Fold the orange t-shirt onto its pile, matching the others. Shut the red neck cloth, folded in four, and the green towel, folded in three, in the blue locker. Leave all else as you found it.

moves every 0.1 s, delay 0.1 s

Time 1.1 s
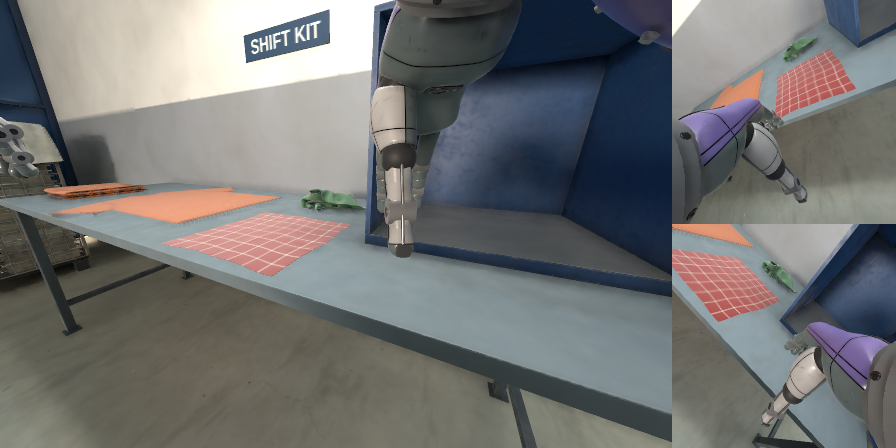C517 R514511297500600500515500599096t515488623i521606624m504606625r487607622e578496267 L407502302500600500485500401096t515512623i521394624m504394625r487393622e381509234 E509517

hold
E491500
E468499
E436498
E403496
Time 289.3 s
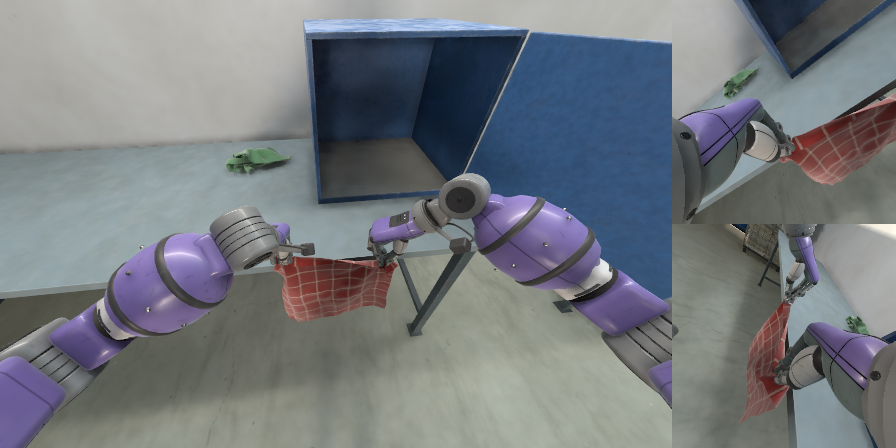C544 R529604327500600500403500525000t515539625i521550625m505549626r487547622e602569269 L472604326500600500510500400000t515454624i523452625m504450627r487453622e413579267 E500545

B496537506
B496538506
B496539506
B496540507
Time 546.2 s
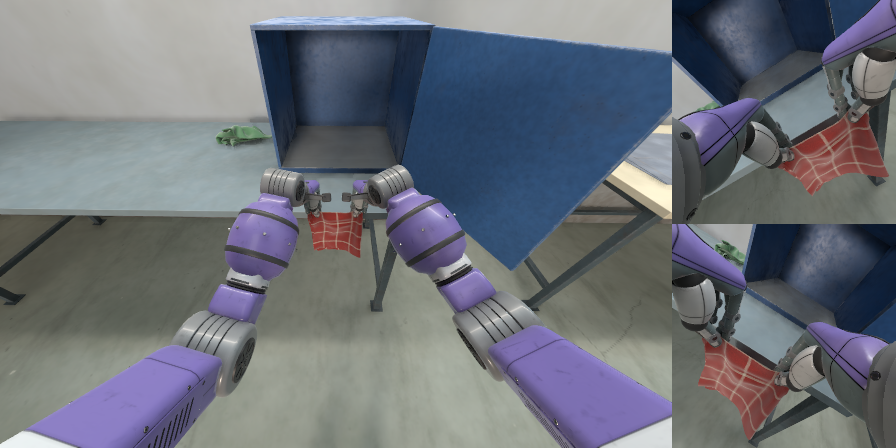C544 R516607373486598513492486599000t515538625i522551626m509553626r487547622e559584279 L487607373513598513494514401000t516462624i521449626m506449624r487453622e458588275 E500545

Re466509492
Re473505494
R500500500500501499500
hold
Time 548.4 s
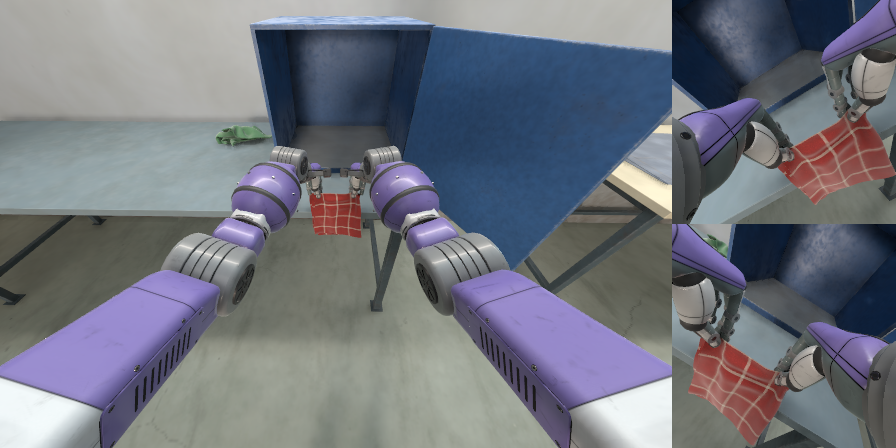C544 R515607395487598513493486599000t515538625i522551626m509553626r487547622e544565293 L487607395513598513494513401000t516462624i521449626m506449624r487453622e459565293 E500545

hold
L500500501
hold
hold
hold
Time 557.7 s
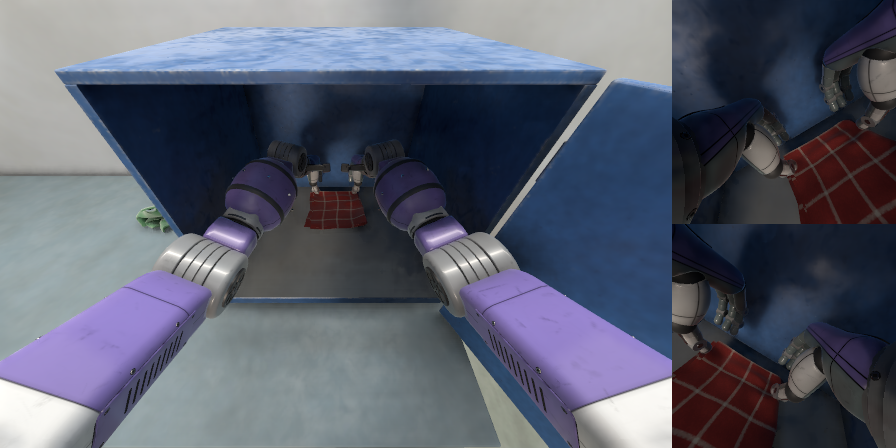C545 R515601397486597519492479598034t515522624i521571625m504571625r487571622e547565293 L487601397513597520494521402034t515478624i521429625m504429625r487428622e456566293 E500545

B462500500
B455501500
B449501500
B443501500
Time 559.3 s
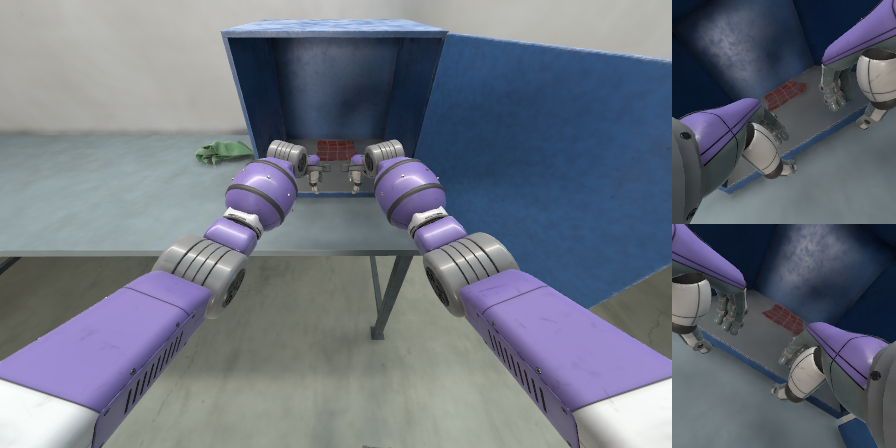C544 R515601397486597520492479597034t515522624i521571625m504571625r487571622e548566296 L487601397513597520494521402034t515478624i521429625m504429625r487428622e456566296 E500545

B464500500
B473500500
B481500500
B490500500
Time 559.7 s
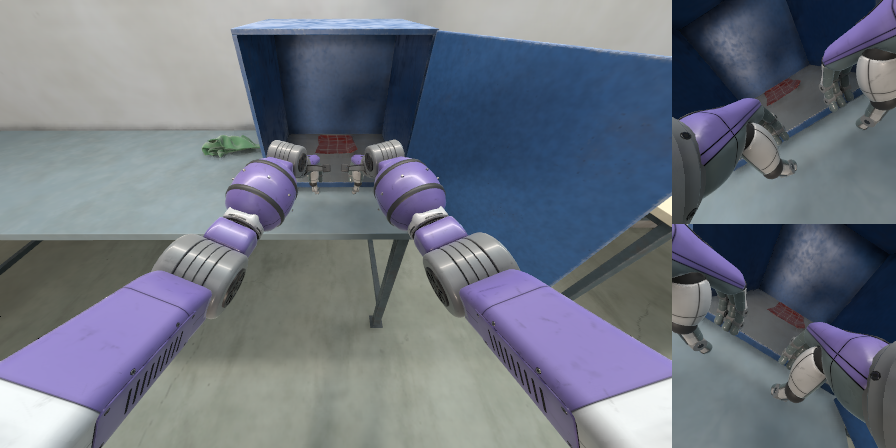C544 R515600397486597520492479597034t515522624i521571625m504571625r487571622e547566295 L487601397513597520494521402034t515478624i521429625m504429625r487428622e456566294 E500545

hold
hold
R504498493 L496499494
R509495482499500499500 L490495485499500501500
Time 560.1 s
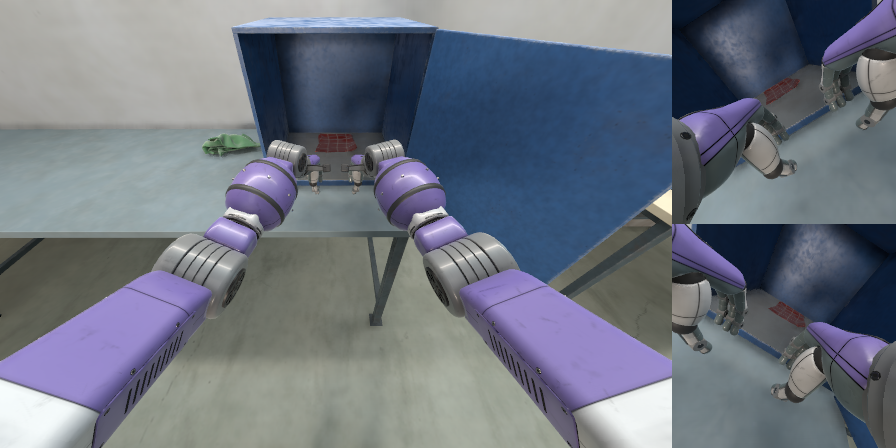C545 R515601397486597520492479597033t515522624i521571625m504571625r487571622e547566293 L487601396514597520494521402034t515478624i521429625m504429625r487428622e456566292 E500545

R515492471498499498500e526522485 L484491476499501502500
R517489465498499498500e539517485 L481488471498501502500e467516487
R518490462497499497500e542513485 L479490469498501503500e460512487
R518491461496499497500e535511484 L479490468497502503500
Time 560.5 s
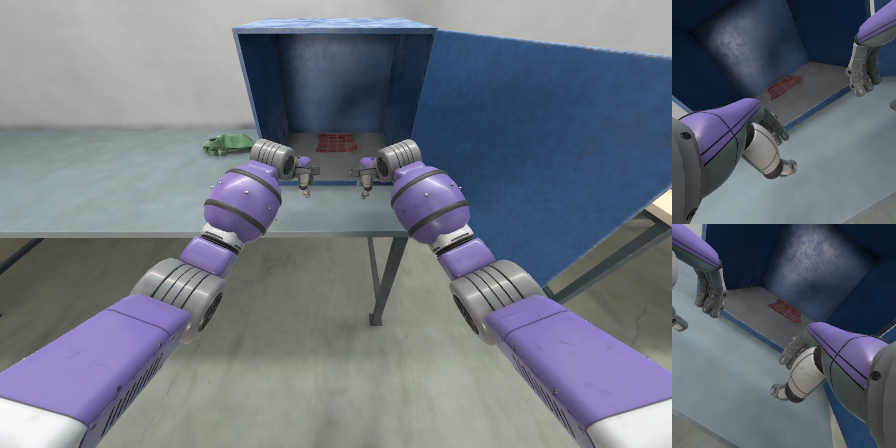C544 R522597384489598518491481598033t515522624i521571625m504571625r487571622e559574287 L480597386511598519493519402034t515477624i521429625m504429625r487428622e446574287 E500545

R518490461496499498500e529511483 L479490467497502502500
R519489460496499498500 L479489468498501502500
R519490461496498497500 L479490468497501502500
R518489462497499497500 L479488469497501502500
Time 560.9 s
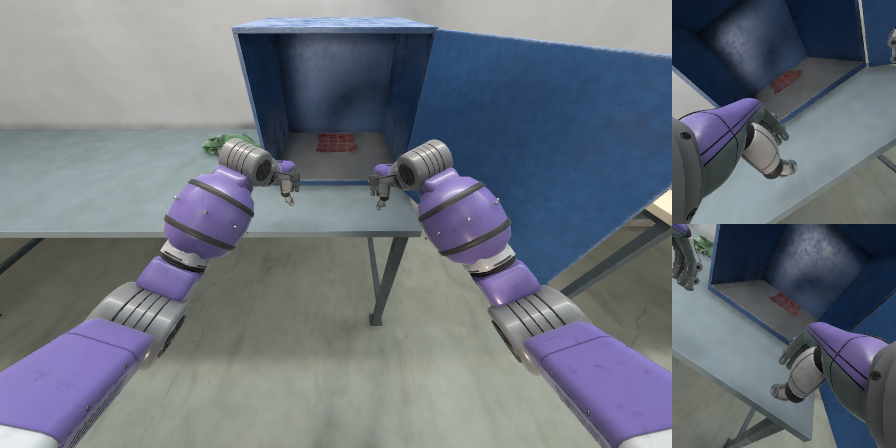C544 R530592367493599514489485598033t515522624i521571625m504571625r487571622e572579280 L471592372507598516490517402034t515477624i521429625m504429625r487428622e433579280 E500545

R518489462497499498500 L479489469497501503500
R519489462496499498500 L479489468497501503500
R520489461496499497500 L478489468498501503500
R518490462497499497500 L479489469498501502500
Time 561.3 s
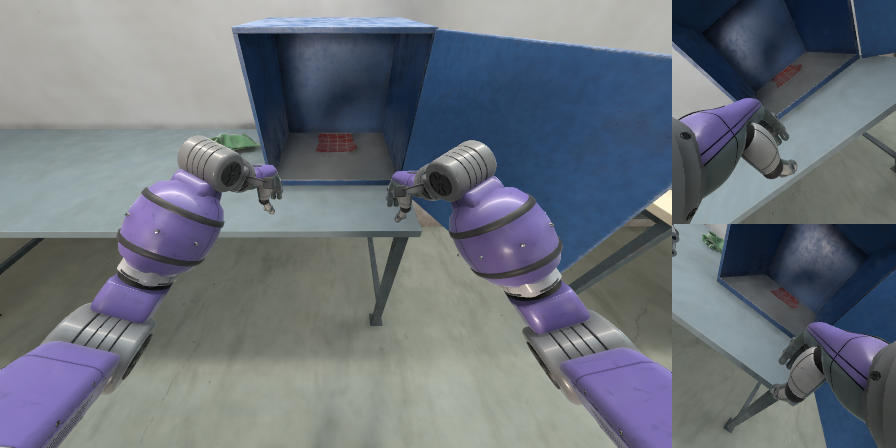C544 R539587350496599510487489599033t515522624i521571625m504571625r487571622e583581272 L462587358504599513488513402034t515477624i521429625m504429625r487428622e423580274 E500545

R515492469497499498500 L482491475497501502500
R511494479497499499500 L488494483
R506497489 L494497491
R502499496
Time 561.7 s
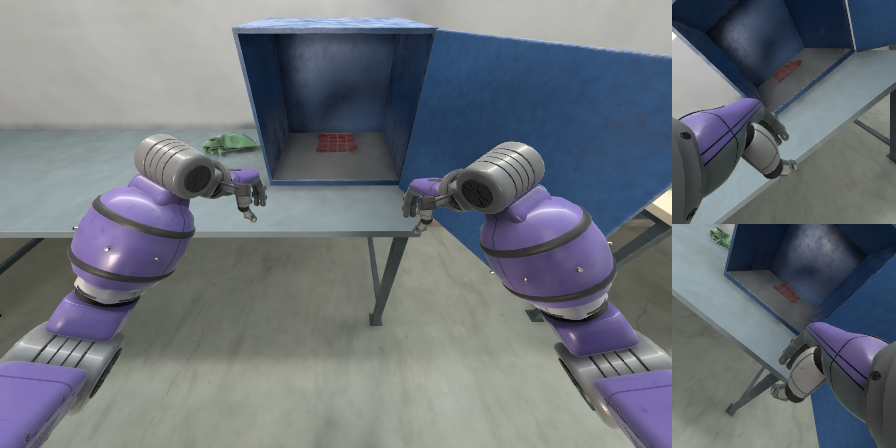C544 R544584338499600508485492599033t515522624i521571625m504571625r487571622e590581266 L455584348502599511487511401034t515477624i521429625m504429625r487428622e415580268 E500545

L499500500
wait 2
B500501500
B500503500
B501506500
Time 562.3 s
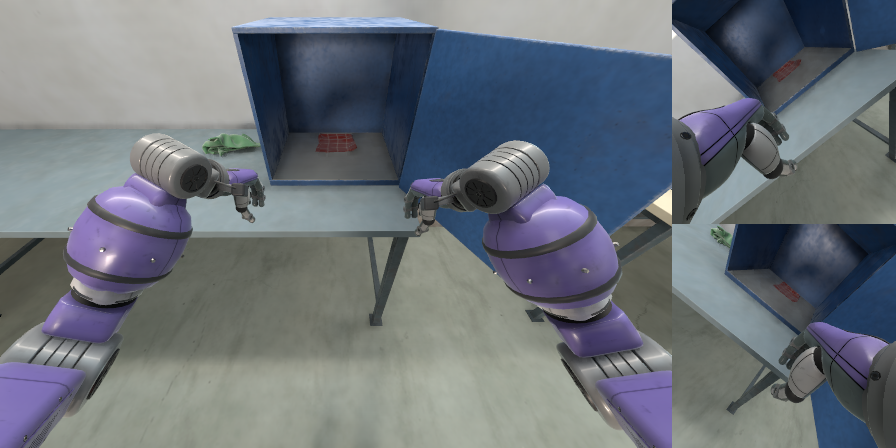C544 R545584338499600507485493599033t515522624i521571625m504571625r487571622e591581266 L455584348502599510487510401034t515477624i521429625m504429625r487428622e415580268 E500545

B502508499
B503511499
B503513499
B504515499
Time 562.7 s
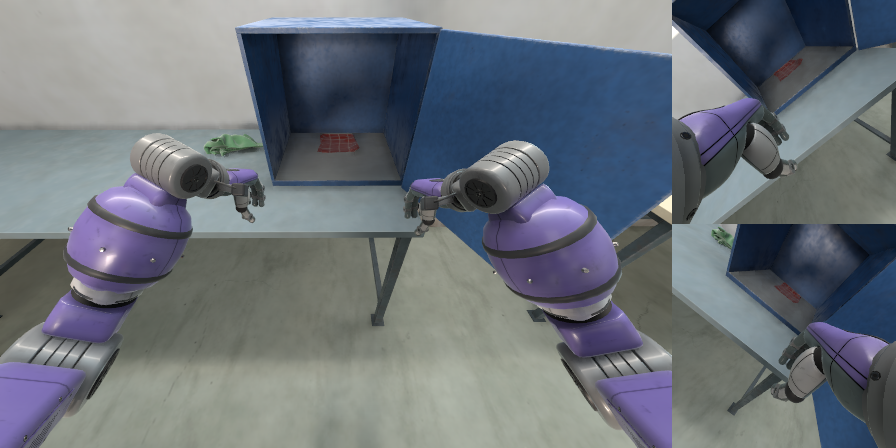C544 R545584338499600507485493599033t515522624i521571625m504571625r487571622e591581266 L455584348502599510487510401034t515477624i521429625m504429625r487428622e415580268 E500545

B504516499
B505519499
B505521499
B506523498
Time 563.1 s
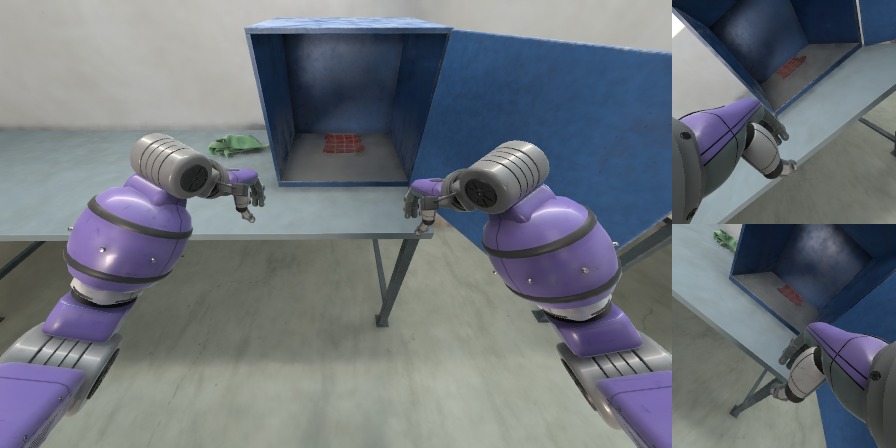C544 R545584338499600507485493599033t515522624i521571625m504571625r487571622e590581266 L455584348502599510487510401034t515477624i521429625m504429625r487428622e415580268 E500545

B507525498
B507526498
B507528498
B508530498
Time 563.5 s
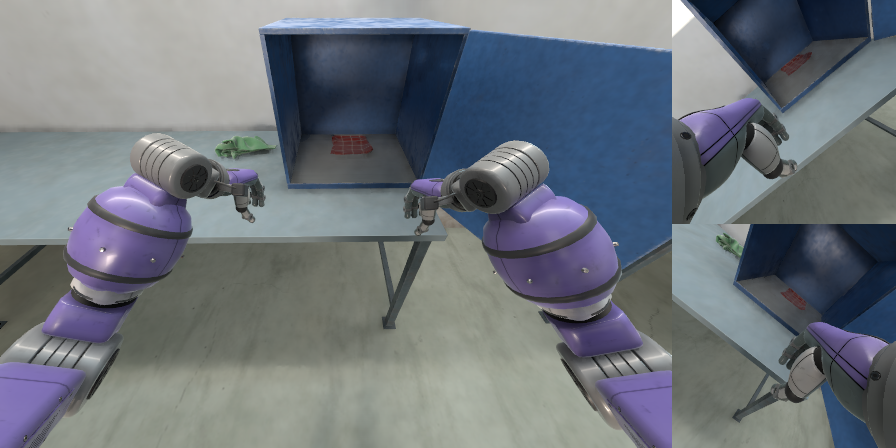C544 R545584338499600507485493599033t515522624i521571625m504571625r487571622e591581266 L455584348502599510487510401034t515477624i521429625m504429625r487428622e415580268 E500545

B508532498
B508533498
B509534498
B509536498
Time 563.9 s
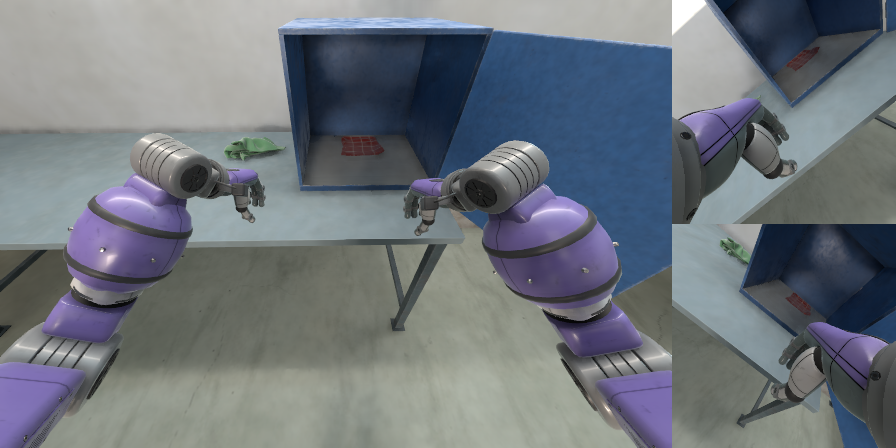C544 R545584338499600507485493599033t515522624i521571625m504571625r487571622e591581266 L455584348502599510487510401034t515477624i521429625m504429625r487428622e415580268 E500545

B509536498
B510538497
B510539497
B510539498
